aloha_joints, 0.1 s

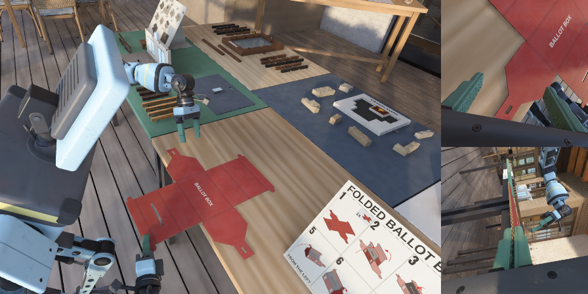R joints 60 60 -57 125 -29 36 -13, 350 -77 797, -6 100 2, -4 -2 100, 3. L joints 141 70 -98 105 -61 73 -5, 513 300 890, 10 -50 -86, -63 -70 34, 90. Torso joints 269. Base. Camera 439 -575 1587, 17 75 -64, 98 -16 8
[2.457, 1.223, -1.710, 1.832, -1.071, 1.274, -0.088, 0.81, 1.042, 1.051, -0.992, 2.183, -0.509, 0.635, -0.230, 0.02, 0.269, 0.000, 0.000, 0.000]

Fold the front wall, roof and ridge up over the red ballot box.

[2.452, 1.199, -1.733, 1.718, -0.942, 1.135, -0.060, 0.81, 0.964, 0.995, -0.944, 2.108, -0.504, 0.703, -0.400, 0.00, 0.269, 0.000, 0.000, 0.000]
